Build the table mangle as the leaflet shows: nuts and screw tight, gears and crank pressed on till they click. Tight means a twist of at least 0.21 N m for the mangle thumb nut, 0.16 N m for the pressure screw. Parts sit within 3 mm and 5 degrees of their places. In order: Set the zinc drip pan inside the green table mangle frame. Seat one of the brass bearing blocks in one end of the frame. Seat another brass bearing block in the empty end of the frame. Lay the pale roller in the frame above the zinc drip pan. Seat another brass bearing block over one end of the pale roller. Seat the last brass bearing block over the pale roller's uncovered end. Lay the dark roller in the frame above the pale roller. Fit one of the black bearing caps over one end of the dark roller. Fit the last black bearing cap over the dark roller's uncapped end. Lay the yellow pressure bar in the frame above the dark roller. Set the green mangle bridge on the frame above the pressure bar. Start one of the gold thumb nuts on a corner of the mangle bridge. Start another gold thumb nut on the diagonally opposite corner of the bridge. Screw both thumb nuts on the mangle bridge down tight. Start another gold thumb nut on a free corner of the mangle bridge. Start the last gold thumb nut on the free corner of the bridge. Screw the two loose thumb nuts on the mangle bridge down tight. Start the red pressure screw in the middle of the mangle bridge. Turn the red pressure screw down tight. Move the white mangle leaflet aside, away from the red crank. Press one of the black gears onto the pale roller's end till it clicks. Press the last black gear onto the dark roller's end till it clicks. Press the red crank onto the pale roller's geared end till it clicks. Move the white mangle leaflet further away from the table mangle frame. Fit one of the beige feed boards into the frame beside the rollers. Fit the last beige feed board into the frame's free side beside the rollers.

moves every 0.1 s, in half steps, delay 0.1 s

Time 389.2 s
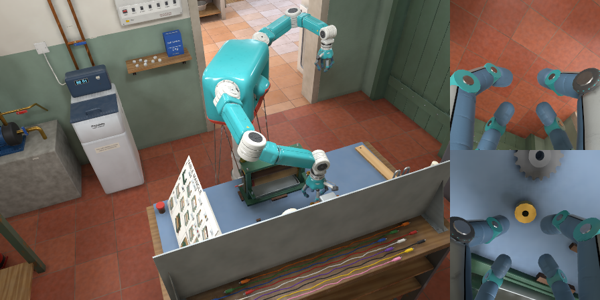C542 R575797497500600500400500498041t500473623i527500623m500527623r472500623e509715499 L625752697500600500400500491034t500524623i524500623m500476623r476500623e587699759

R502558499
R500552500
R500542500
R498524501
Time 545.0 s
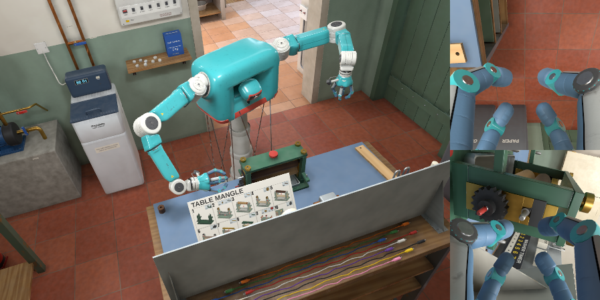C542 R475776513591530528540419456033t500477622i525500623m500523622r476500623e402710536 L632753625500600501411499546036t500524623i524500623m500475623r476500623e636698697

R500440506454484556500
R501448502459482552500
R501450502463482553500
R501448502463478557500
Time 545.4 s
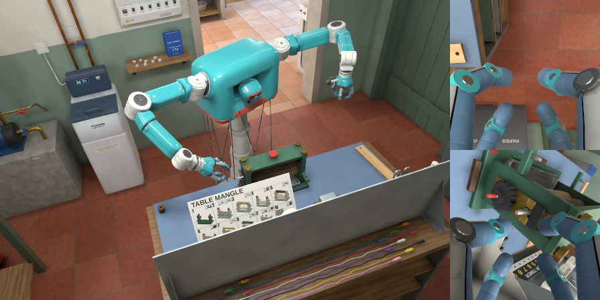C542 R475764514568570521573433487037t500475623i525500623m500525623r475500623e395691545 L632753625500600501411500546036t500524623i524500623m500475623r476500623e636698697

R500444500462476562500
R500440500466474565500
R500440500468472566500
R502448499473474556500
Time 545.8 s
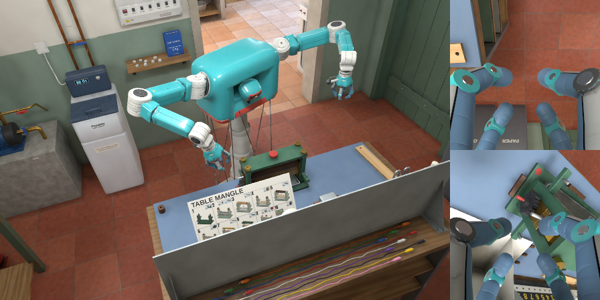C542 R475752515527596509595472515037t500475623i525500623m500525623r475500623e398686543 L631753625500600501411500546036t500524623i524500623m500475623r476500623e636698697

R502460499483480542500
R501476502491490524500
R499492503497496510500
hold
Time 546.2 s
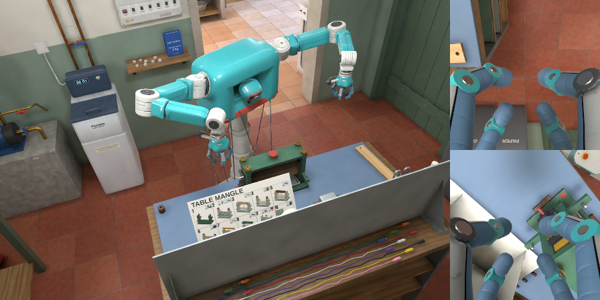C542 R475746514500600500596500529037t500475623i525500623m500525623r475500623e408682537 L632753625500600501411500546036t500524623i524500623m500475623r476500623e636698697

hold
R498498501
hold
B500500501
B500500506
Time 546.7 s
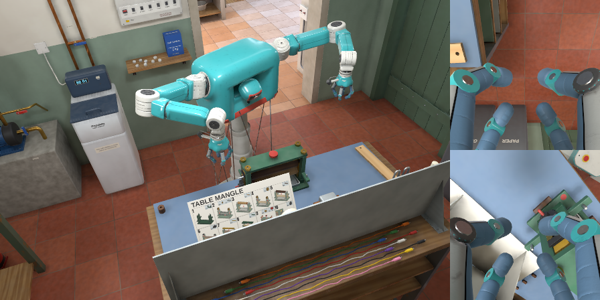C542 R475746514500600500596500529037t500475623i525500623m500525623r475500623e408682537 L632753625500600501411499546036t500524623i524500623m500475623r476500623e636698697

B499500515
B499500526
R499496504 L498496505 B499501534
L499498504 B499502541
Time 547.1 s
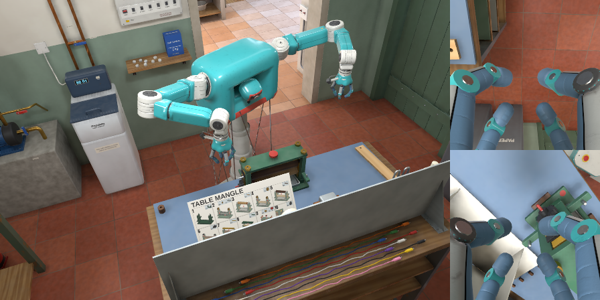C542 R480746513500600500595500533037t500475623i525500623m500525623r475500623e412682534 L632753630500600501410499543036t500524623i524500623m500475623r476500623e633698702

B498503549
R504498499 B498504557
L499496503 B498505563
B498507568
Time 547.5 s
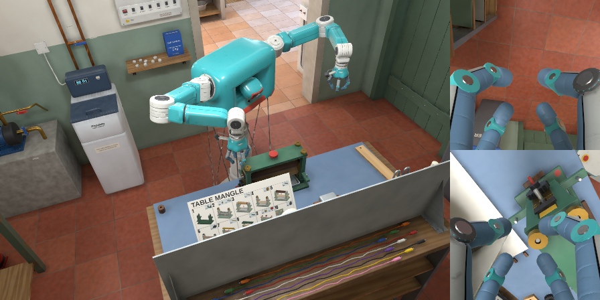C542 R497746512500600500589500545037t500475623i525500623m500525623r475500623e428682522 L632753648500600501405500530036t500524623i524500623m500475623r476500623e623698720

B498509574
B498510579
L501498502 B498512581
R501498502 B498515584
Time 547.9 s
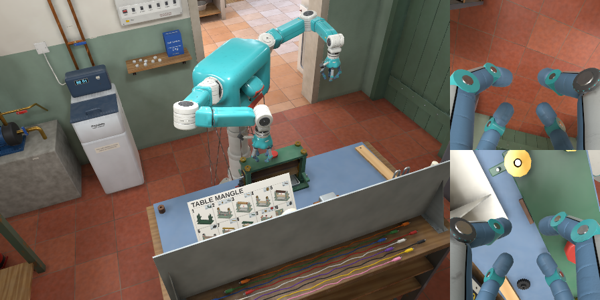C542 R523746514500600500578500562037t500475623i525500623m500525623r475500623e453682510 L627753675500600500400499510036t500524623i524500623m500475623r476500623e604698744

B498517585
B499519585
B499521583
B498524574
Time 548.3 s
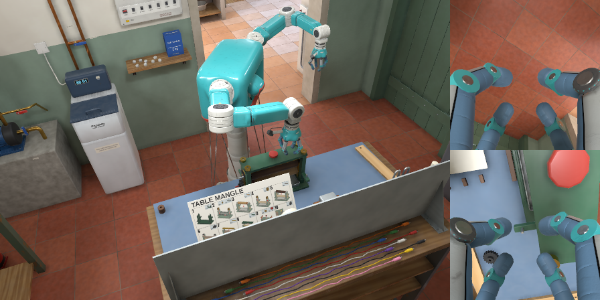C542 R555746524500600500560500580037t500475623i525500623m500525623r475500623e488682502 L615753706499600500401500484036t500524623i524500623m500475623r476500623e575698766

B498526569
B498529571
B497531563
B497533553
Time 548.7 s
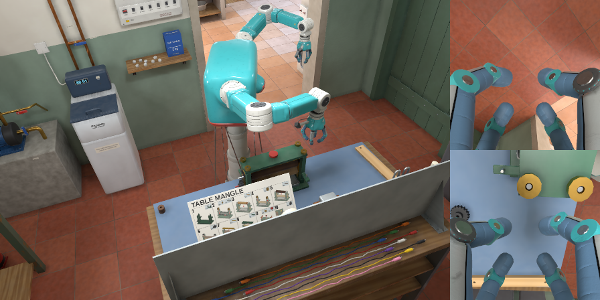C542 R581746539500600500540500592037t500475623i525500623m500525623r475500623e521682502 L598752729500600500407500462036t500524623i524500623m500475623r476500623e546698779

R497498497 B497535553
B497537545
L504500501 B496538532
B496540528
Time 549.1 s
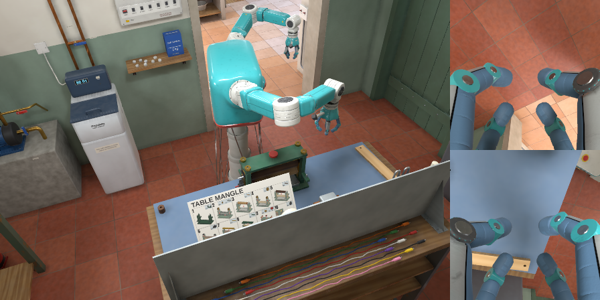C542 R598746553500600500525500597037t500475623i525500623m500525623r475500623e544682507 L584753743500600500415500448036t500524623i524500623m500475623r476500623e525698784

R494498496 B496540527
B496542514
hold
hold
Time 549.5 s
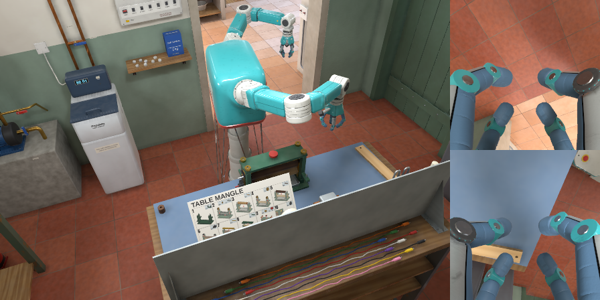C542 R604746559500600500519500598037t500475623i525500623m500525623r475500623e553682509 L579753748499600500418500443036t500524623i524500623m500475623r476500623e516698785

hold
hold
L500498500
hold
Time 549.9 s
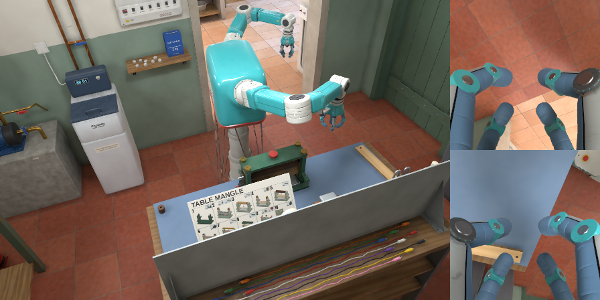C542 R604746558500600500519500598037t500475623i525500623m500525623r475500623e553682509 L579753748499600500418500443036t500524623i524500623m500475623r476500623e517698785

hold
hold
R499500496 B500500500
R502512480500494500500
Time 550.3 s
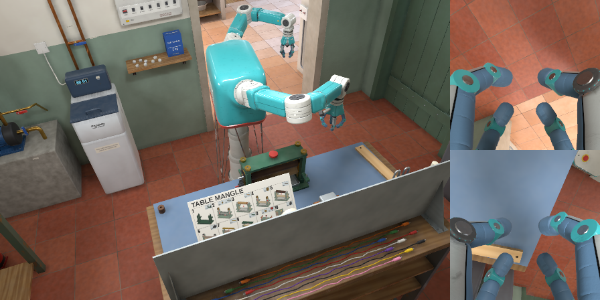C542 R604746558500600500519500598037t500475623i525500623m500525623r475500623e553682509 L579753748499600500418500443036t500524623i524500623m500475623r476500623e517698785

R511532458500486500500
R513548440500476500500 L492498503
R508554427502470499500
R512562413502470499500
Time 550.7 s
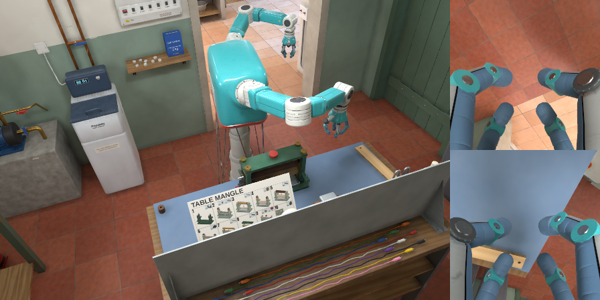C542 R607753550500600500509500600037t500475623i525500623m500525623r475500623e551685507 L580753748499600500418499443036t500524623i524500623m500475623r476500623e517698785

R516570407500470500500 L506498498
R517570409500468500500
R515568410500468500500
R513566409502468499500 L496496499
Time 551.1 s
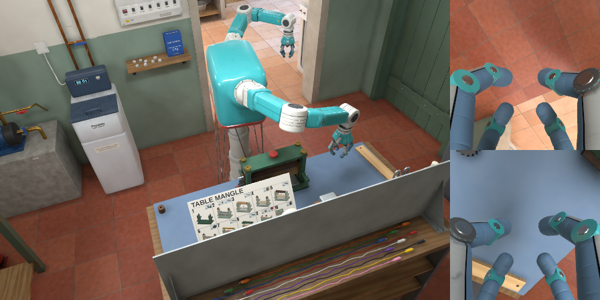C542 R610767531500600500486500599037t500475623i525500623m500525623r475500623e548689504 L579753748499600500418499443036t500524623i524500623m500475623r476500623e516698785

R513566409502468499500
R515566414500470500500e518522504 L501498497
R515562421500472500500 L502498499
R512548437501476497500
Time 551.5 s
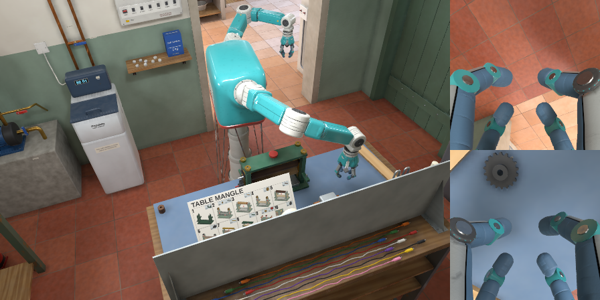C542 R612782511499600500464499593037t500475623i525500623m500525623r475500623e551694504 L579753748499600500418500443036t500524623i524500623m500475623r476500623e516698785

R505534454499484498500
R502516476499492498500
hold
hold
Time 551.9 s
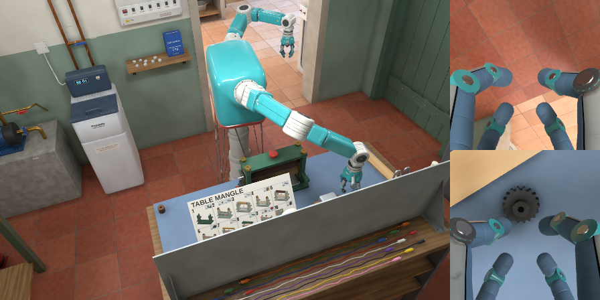C542 R614790500500600500452500588037t500475623i525500623m500525623r475500623e554699505 L579753748499600500418500443036t500524623i524500623m500475623r476500623e517698785

hold
hold
hold
R499522498
